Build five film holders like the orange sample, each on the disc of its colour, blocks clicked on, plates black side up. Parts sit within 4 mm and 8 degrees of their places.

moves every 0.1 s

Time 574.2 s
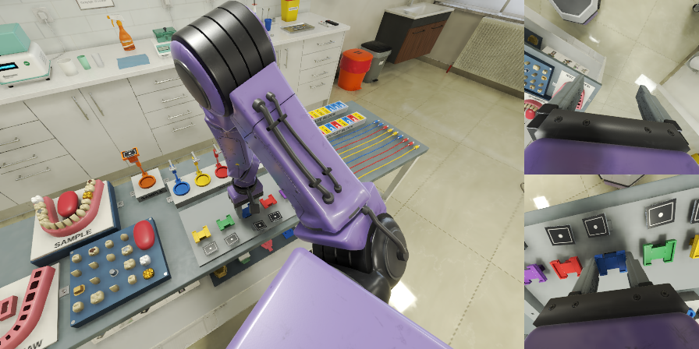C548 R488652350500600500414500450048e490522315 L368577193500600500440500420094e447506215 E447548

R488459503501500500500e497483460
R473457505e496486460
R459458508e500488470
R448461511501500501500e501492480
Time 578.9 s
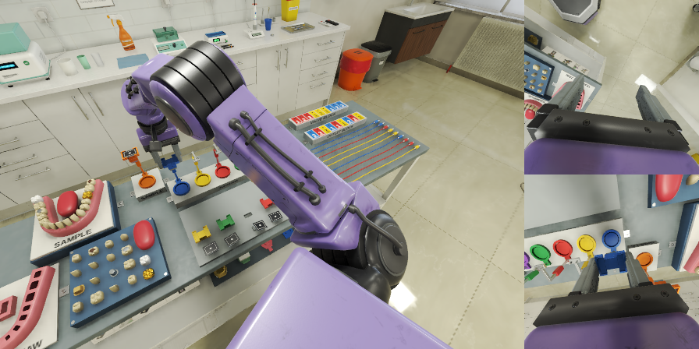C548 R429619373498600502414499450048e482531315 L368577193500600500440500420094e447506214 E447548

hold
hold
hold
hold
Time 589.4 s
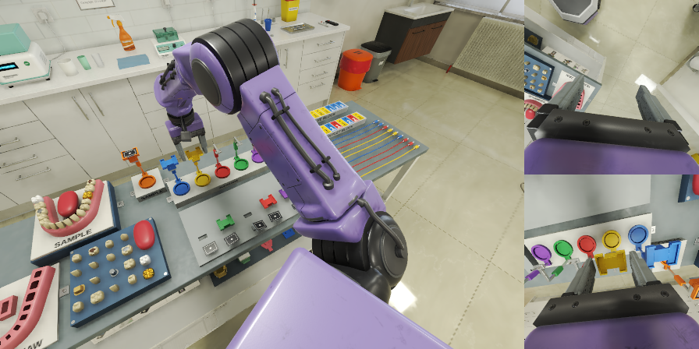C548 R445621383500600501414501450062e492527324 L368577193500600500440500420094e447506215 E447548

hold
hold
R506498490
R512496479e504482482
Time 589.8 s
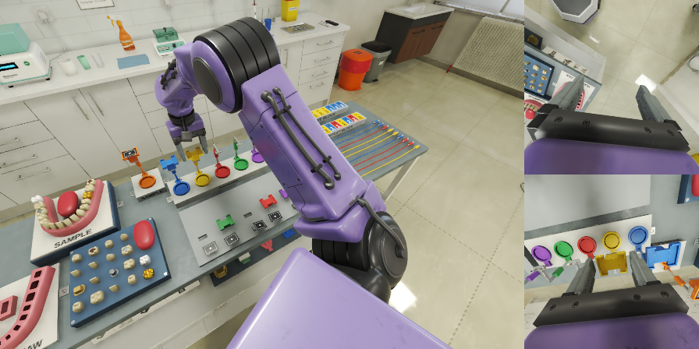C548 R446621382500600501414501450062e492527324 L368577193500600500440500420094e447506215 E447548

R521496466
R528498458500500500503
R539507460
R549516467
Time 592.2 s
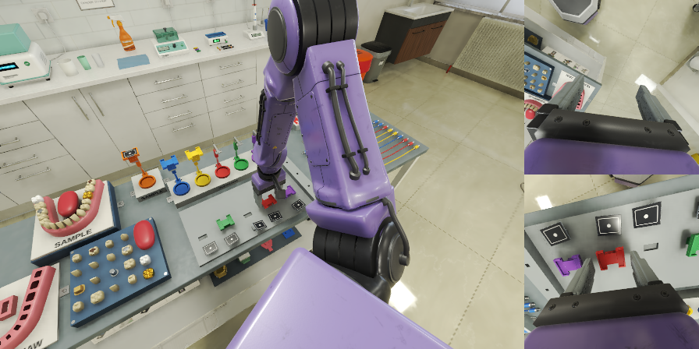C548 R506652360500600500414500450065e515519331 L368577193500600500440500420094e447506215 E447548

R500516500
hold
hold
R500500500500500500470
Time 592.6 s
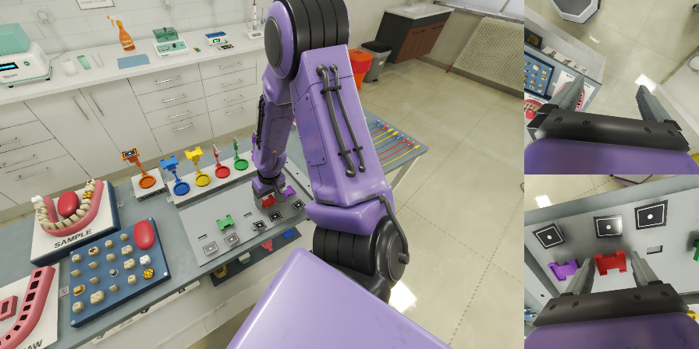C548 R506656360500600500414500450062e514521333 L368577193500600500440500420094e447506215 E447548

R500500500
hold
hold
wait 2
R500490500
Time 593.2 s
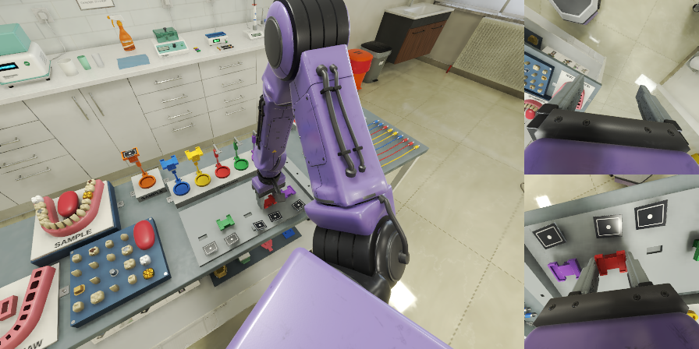C548 R506656360500600500414500450048e514521333 L368577193500600500440500420094e447506215 E447548

R500480500
R496466503
R490457506501500500500
R478453513
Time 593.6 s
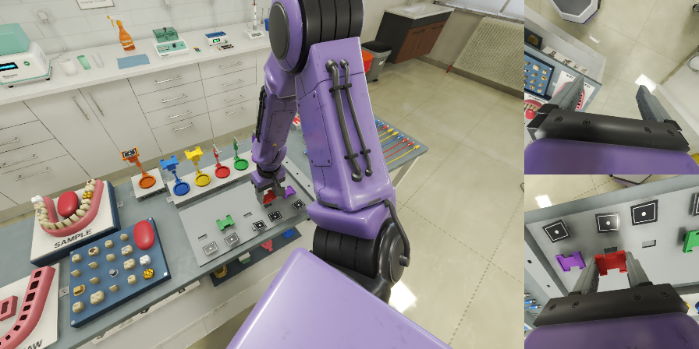C548 R505649360500600500414500450048e516516327 L368577193500600500440500420094e447506215 E447548

R466453520501500501500
R457455526501500501500
R453456529
R452456530
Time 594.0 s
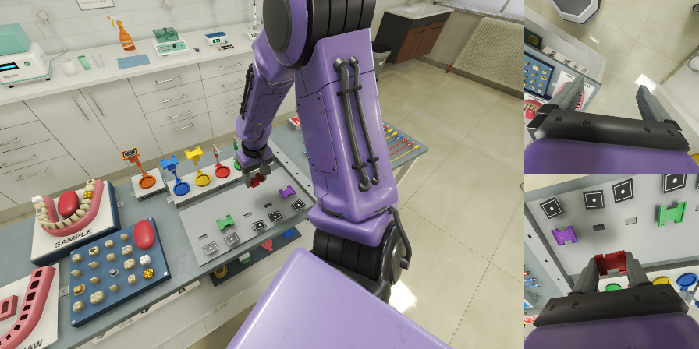C548 R495634367499600501414500450048e513511320 L368577193500600500440500420094e447506215 E447548

R451456530501500501500
R451458531
R451463534
R452473540501500501500
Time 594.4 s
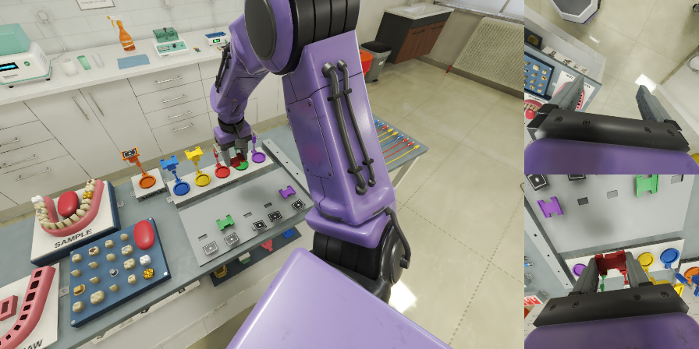C548 R480621376499600502414500450048e509512318 L368577193500600500440500420094e447506215 E447548

R455484544
R463495542
R472501534
R483503522
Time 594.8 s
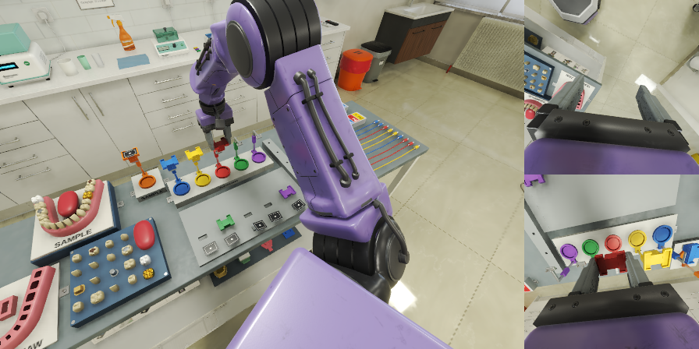C548 R465616390499600502414500450048e503520325 L368577193500600500440500420094e447506215 E447548

hold
hold
hold
hold
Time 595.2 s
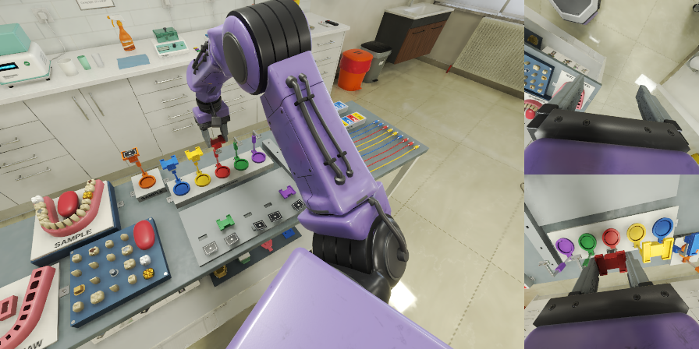C548 R463616393498600503414500450048e502523327 L368577193500600500440500420094e447506215 E447548

hold
R500503500500500499500
R499506499
R499508499500500498500
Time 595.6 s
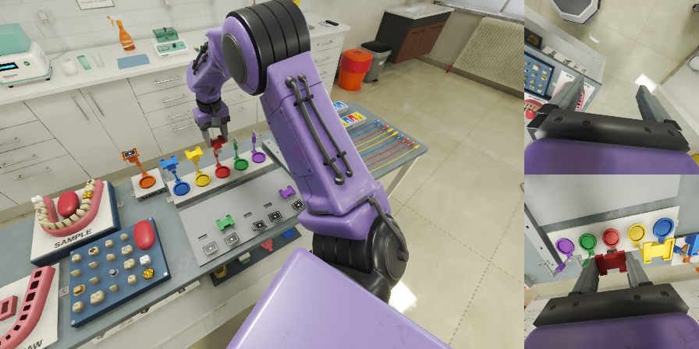C548 R463617393499600503414500450048e501523327 L368577193500600500440500420094e447506215 E447548

R499509499
R500510500
R500510500
hold
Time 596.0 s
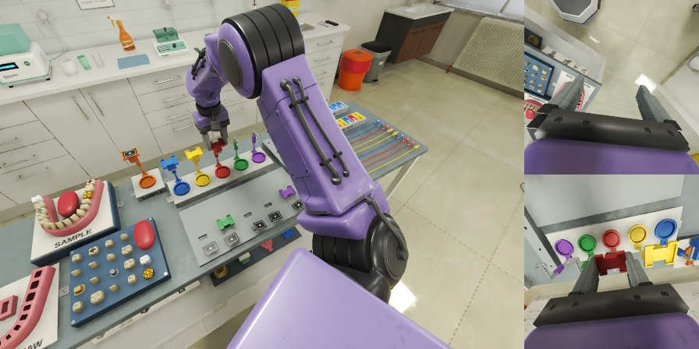C548 R463620393500600503414501450048e500524328 L368577193500600500440500420094e447506215 E447548

R500504500
hold
hold
hold
R500506500
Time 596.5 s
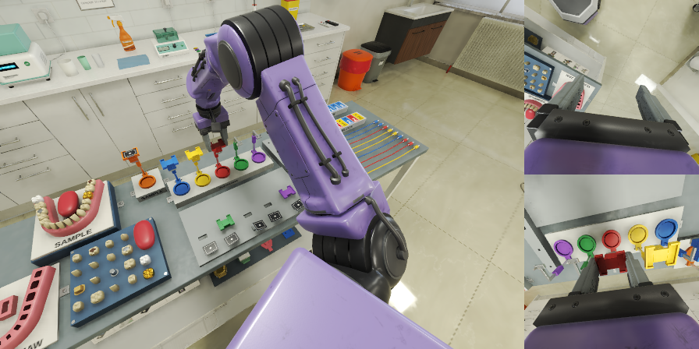C548 R462620393500600503414501450048e500525329 L368577193500600500440500420094e447506215 E447548

R500510500
R500514501
R500517501
R501519501
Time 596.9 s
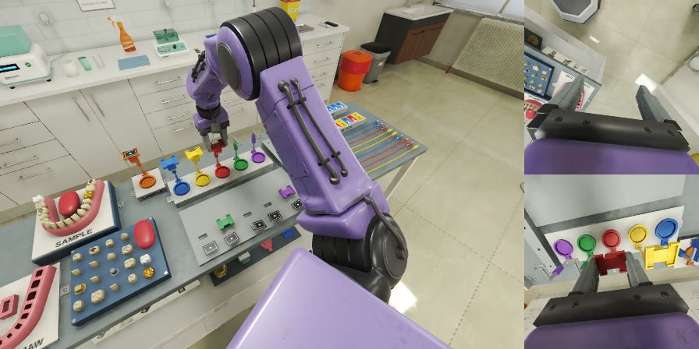C548 R462621394500600504414502450048e499525330 L367577193500600500440500420094e446506216 E447548

R501521501
hold
R501519501
R501513501
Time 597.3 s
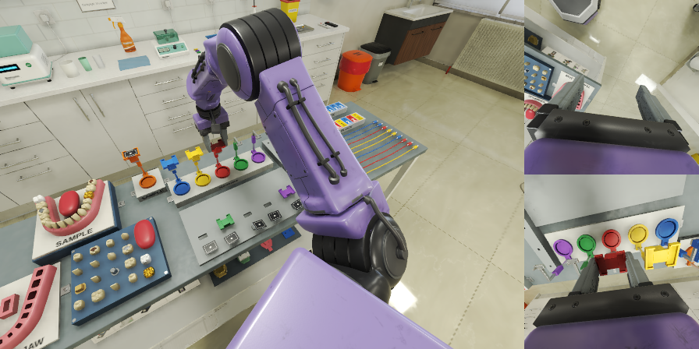C548 R462621395500600504414502450048e499526331 L367577193500600501440500420094e446506217 E447548

R501505501
R501498501
R501492500
R501491500
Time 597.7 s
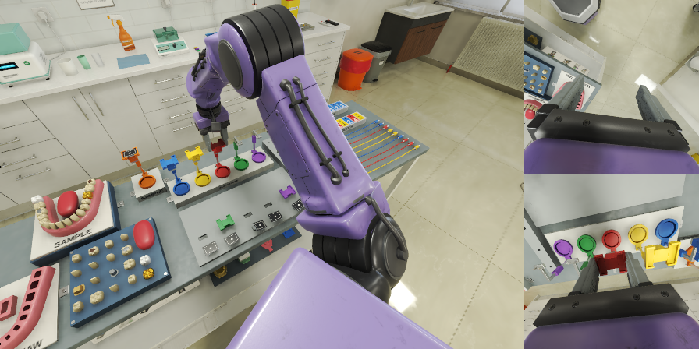C548 R463620393500600503414501450048e500524328 L368577193500600500440500420094e447506214 E447548

R501491499
hold
R500497499
hold
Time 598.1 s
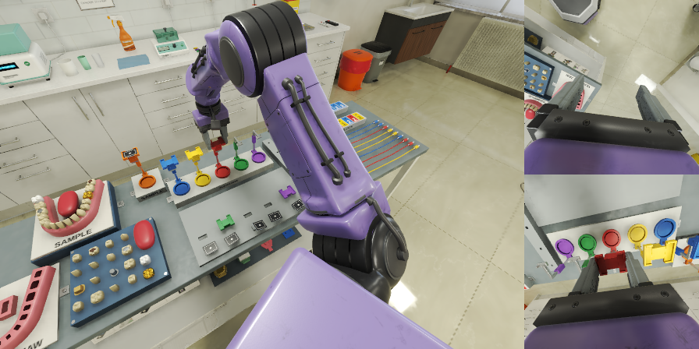C548 R463618393500600503414501450048e500524328 L368577193500600500440500420094e447506215 E447548

hold
R500503500
R501506500
R501507500
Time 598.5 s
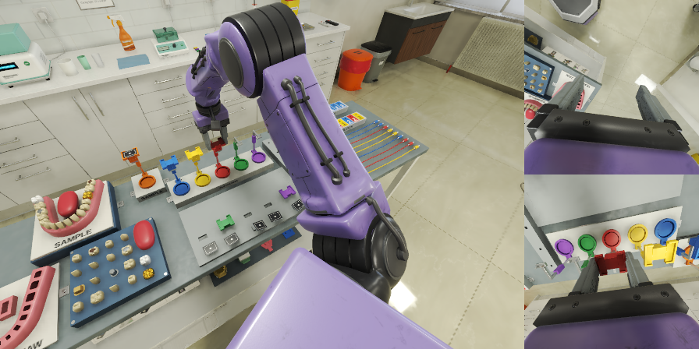C548 R463619393500600503414501450048e500524328 L368577193500600500440500420094e447506215 E447548

R501507500499500500514
hold
R500503500
R500501500500500500500
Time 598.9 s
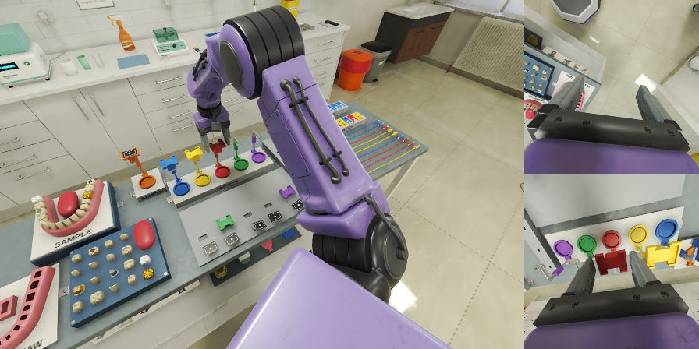C548 R463621393500600502414501450062e500525329 L368577193500600500440500420094e447506215 E447548

hold
hold
hold
R506497490
R512496479
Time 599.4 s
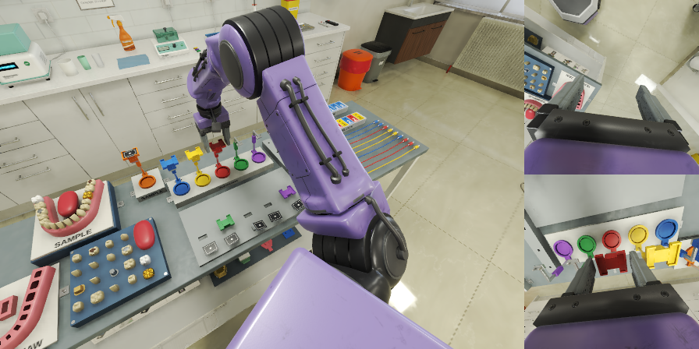C548 R463621393500600502414501450062e500524329 L368577193500600500440500420094e447506215 E447548

R520496465
R523499455500500500503
R521509447e507475470
R517520443499500500500e501482472
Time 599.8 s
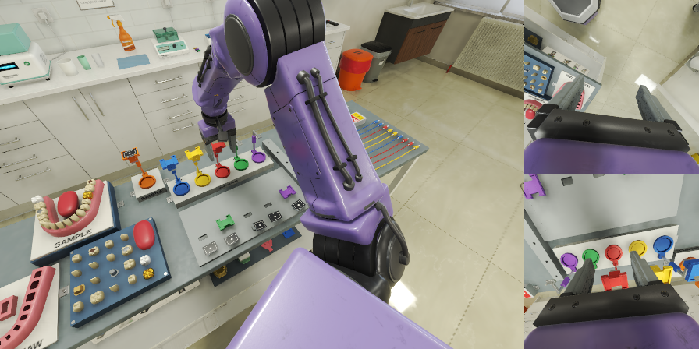C548 R468620383500600502414501450065e504516321 L368577193500600500440500420094e447506215 E447548

R510531442e494490477
R504538443
R500542443
R500543443498500499500
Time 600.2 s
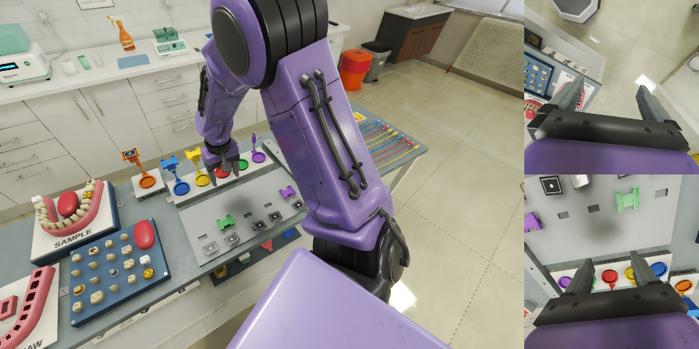C548 R471631363500600502414501450065e501514314 L368577193500600500440500420094e447506215 E447548

R500542443
R500540446
R499535454
R499527464
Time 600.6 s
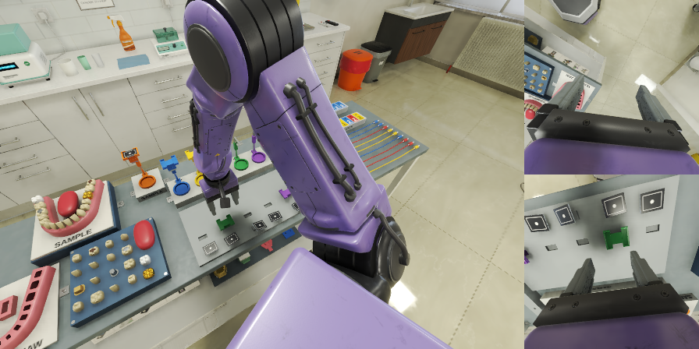C548 R471644346501600501414501449065e496516312 L368577193500600500440500420094e447506215 E447548

R500517477
hold
hold
hold
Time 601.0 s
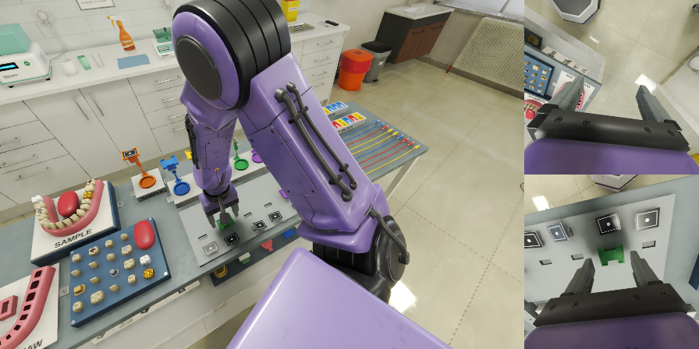C548 R471648340500600501414501449065e493517311 L368577193500600500440500420094e447506215 E447548

hold
hold
R500508500
R500515500
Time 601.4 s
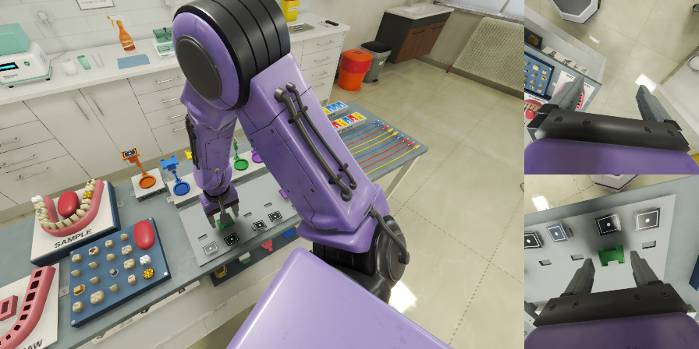C548 R471649340500600500414501449065e493518311 L368577193500600500440500420094e447506215 E447548

R500521500
R500521501
R499516501
hold
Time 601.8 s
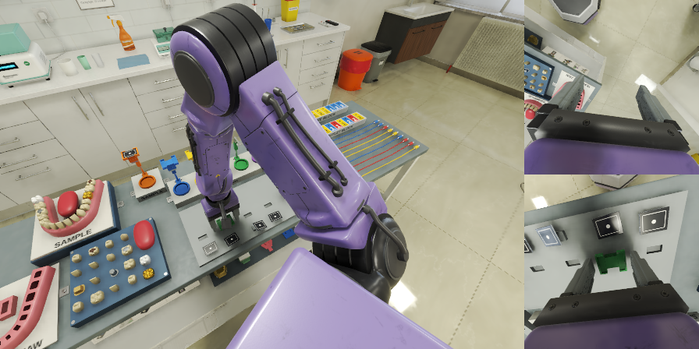C548 R471655340500600500414500450065e490522315 L368577193500600500440500420094e447506215 E447548

hold
R500500499500500501470
hold
hold
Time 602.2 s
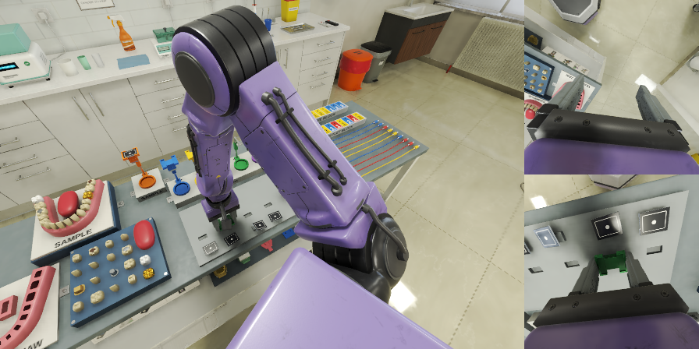C548 R471656340500600500414500450048e490522316 L368577193500600500440500420094e447506215 E447548

hold
hold
hold
R501490500
R501480501
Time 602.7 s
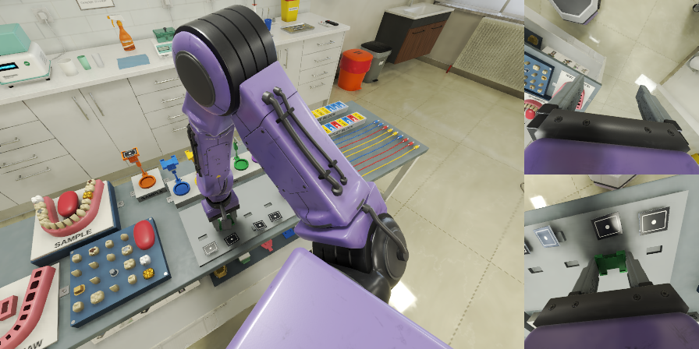C548 R471655340500600500414500450048e491522316 L368577193500600500440500420094e447506215 E447548

R502467506
R504459513
R508457527
R512459540501500500500
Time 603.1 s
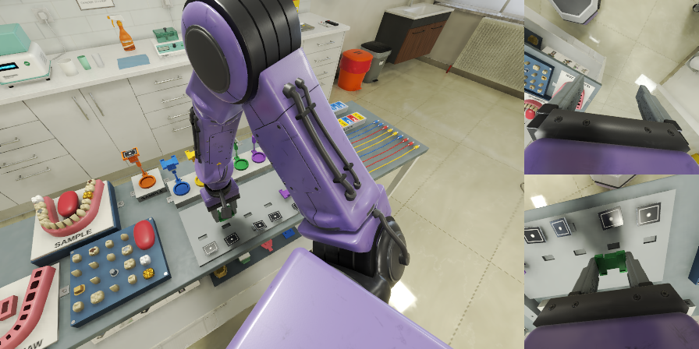C548 R472644343499600500414500449048e497515312 L368577193500600500440500420094e447506215 E447548

R515462551
R517463556
R518464558501500500500
R518463557
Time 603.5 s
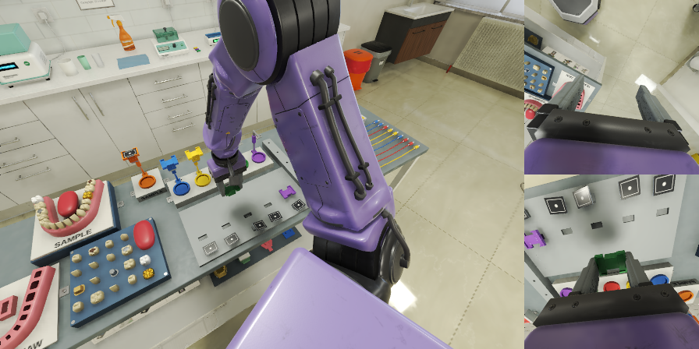C548 R476633357499600501414500449048e505512314 L368577193500600500440500420094e447506215 E447548

R518464557
R517464557502500500500
R515466559
R511470561502500501500
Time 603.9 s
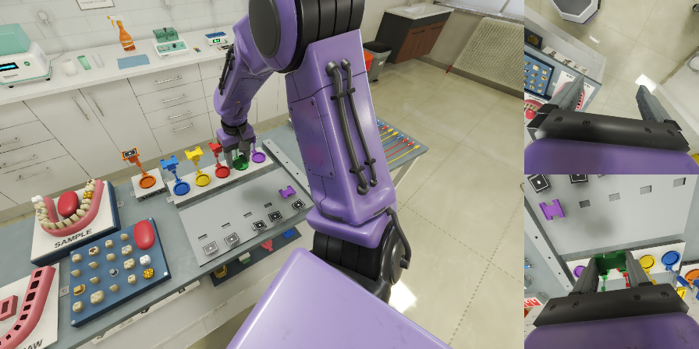C548 R482621378499600502414500449048e511512319 L368577193500600500440500420094e447506215 E447548

R504480563
R497489562
R492498554
R490502542
